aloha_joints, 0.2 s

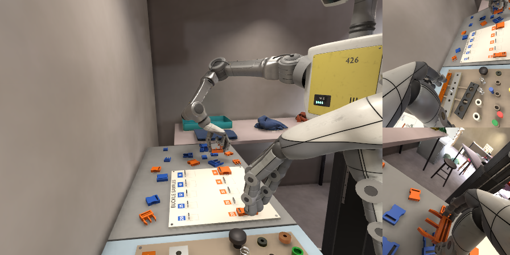R joints 70 80 -105 100 -62 76 36, 385 -386 875, 1 0 -100, -96 28 -1, 51, tips 13 17 134, 26 85 135, 7 85 135, -12 46 60. L joints 60 85 -54 111 109 -56 -24, 602 342 1067, 0 0 -100, -50 86 0, 104, tips 9 10 133, 25 -112 135, 6 -113 135, -11 -113 131. Torso joints 751. Base. Camera 789 488 1224, -29 -93 -23, -95 30 -4
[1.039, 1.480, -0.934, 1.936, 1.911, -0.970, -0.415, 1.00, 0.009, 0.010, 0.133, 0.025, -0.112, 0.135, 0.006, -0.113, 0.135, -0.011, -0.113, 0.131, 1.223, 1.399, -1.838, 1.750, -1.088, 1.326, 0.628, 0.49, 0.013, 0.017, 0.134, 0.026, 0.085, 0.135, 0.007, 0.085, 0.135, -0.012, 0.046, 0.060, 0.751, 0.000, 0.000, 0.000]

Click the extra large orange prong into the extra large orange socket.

[1.035, 1.478, -0.936, 1.937, 1.908, -0.965, -0.416, 1.00, 0.009, 0.010, 0.133, 0.025, -0.112, 0.135, 0.006, -0.113, 0.135, -0.011, -0.113, 0.131, 1.271, 1.301, -1.852, 1.841, -1.237, 1.391, 0.564, 0.35, 0.017, 0.063, 0.118, 0.024, 0.059, 0.129, 0.006, 0.061, 0.128, -0.012, 0.046, 0.060, 0.753, 0.000, 0.000, 0.000]
